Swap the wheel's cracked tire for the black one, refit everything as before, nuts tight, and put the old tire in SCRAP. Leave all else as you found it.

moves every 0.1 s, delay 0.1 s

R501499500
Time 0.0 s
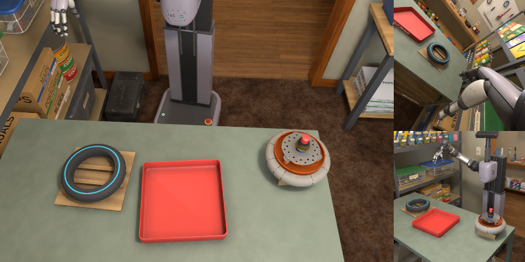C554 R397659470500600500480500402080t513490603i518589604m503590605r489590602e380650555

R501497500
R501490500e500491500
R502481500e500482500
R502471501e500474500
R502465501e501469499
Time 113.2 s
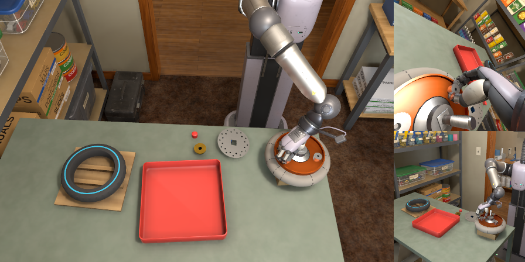C554 R569715380500600500413500450017t514525604i520555605m505555605r492534554e547641447

Rr500500498
Rr500500498
Rt502528488r500500498
Rt502526489i498487495m500487494r500500498
Rt501524490i499488496m500488495r500500498
Rt501522491i499489496m501489495r500500498
R500500501500498499500t500521492i499490497m501490496r500501498
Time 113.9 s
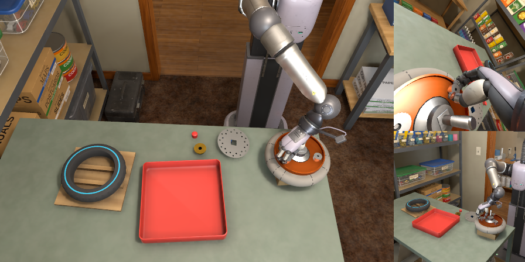C554 R569715379500600500413500450017t513525604i520555605m504554605r492534549e547641447

R500500501500490499500
R500500501500479500500
R500500501500469500500
R500500501500461500500r500501499e470488508
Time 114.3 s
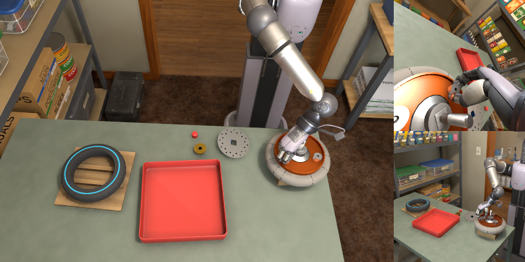C554 R569715380500600500420500440017t513525604i520555605m506555605r492535548e545640447

R500500501500452500500
R500500501500444500500t501523492m499489496
R500500501500438500500e451498514
R500500501500436500500
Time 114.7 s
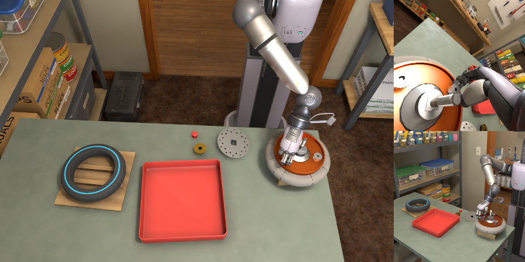C554 R569715380500600500461500408017t512525604i520554605m505555605r492536547e535636450

R500500501500438500500
R500500501499442500500t502521492
R500500500499453499500t501519493m500489496
R500500500498470499500
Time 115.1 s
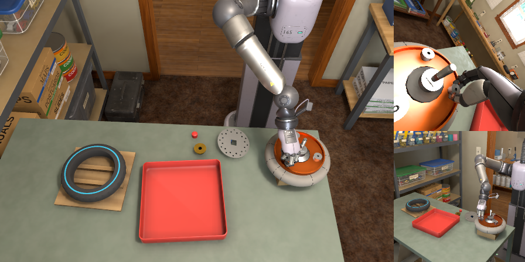C554 R569715380500600501526501403017t512525604i520555605m505555605r492536547e521638454

hold
Rt502520493
hold
hold
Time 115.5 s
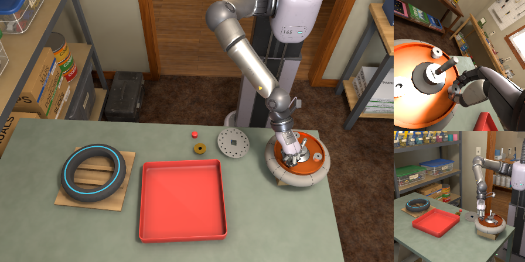C554 R569715380500600499544499410017t512525604i520555605m505555605r492536547e516642455

hold
R501500500501485500500e489520500
R501500500501470501500
R500500500501456500500
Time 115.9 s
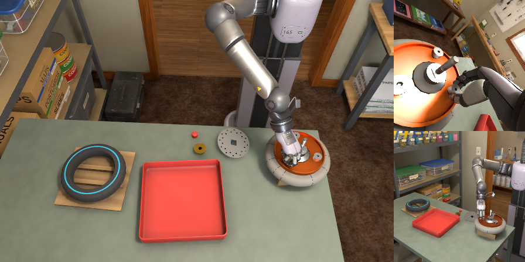C554 R569715380500600500549500413017t512525604i520554605m505555605r492536547e515643455

R500500500500448500500e494550493
R500500500500443499500
R500500500499437499500
R500500500500436499500t500515495i498492498m500492497
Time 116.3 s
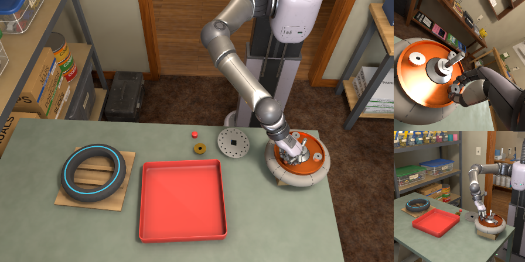C554 R569715379499600501587502451017t513525604i520555605m505554605r492536547e513657453

R501500501500448498500t500506498i499497499m500497499
Rt499499500i500500499m500501500
R501500502500501499500t499498500i500501500m500502500
R500500502500531500500t499497500i500503500m500503500e466492515
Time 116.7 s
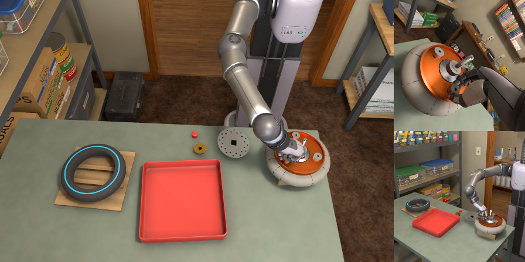C554 R569715379500600500600500500020t514523605i520556605m505556605r492536547e525664447

R500499502500551500500t500497500i500504500m500504500
R501498503499559499500t500497500
R503498502499560499500i500502500e478455518
R504499502499557499500e500441512
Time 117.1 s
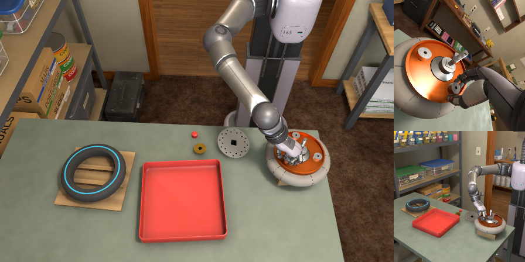C554 R568715379498600500587502451027t513520605i520560605m505560605r492536547e514660452

R504499502499554498500t500499500i500499500r500499502
R502499502500552498500r500499504
R500498502500551499500r500498505
R499498502500553499500r500499505e563448501
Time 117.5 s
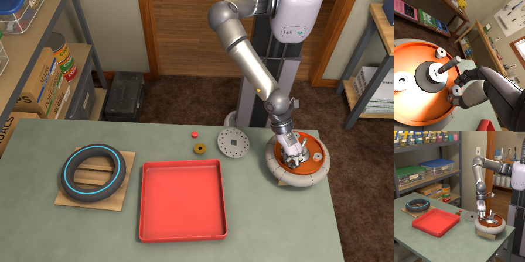C554 R570715380499600501546501411028t513519605i520560605m505560605r492535550e518641454

R498498500499559500500r500500505
R499498499499565500500r500500503
R499498499498571500500
R500498499498574500500e556510491
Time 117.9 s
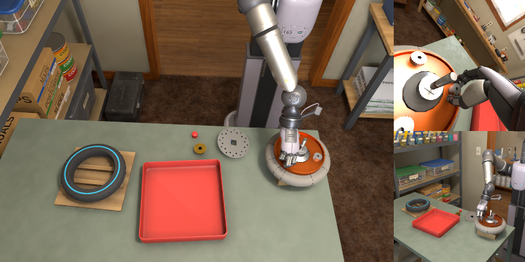C554 R569715380500600501485501401028t513519605i520560605m505559605r492534555e538627454

R501499500499576500500
R502499501499576500500t500505500i500496500m500495500r500500501
R503500502500574500500e540548481
R503500502500570500500t500501500i500496501m500495500
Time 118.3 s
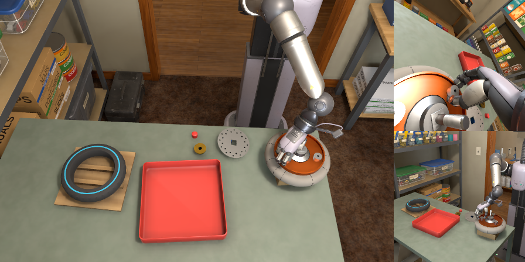C554 R569715379500600500417500444025t512519605i520558605m505557605r492534555e554632451

R503500502501553500500i500496501m500496500
Rt501506499i499499500m500498499r500500499
R501499503501497500500t501514496i499496498m500495497r500500498
R501499503500468500500t502520494i499494497m500491496r500500497
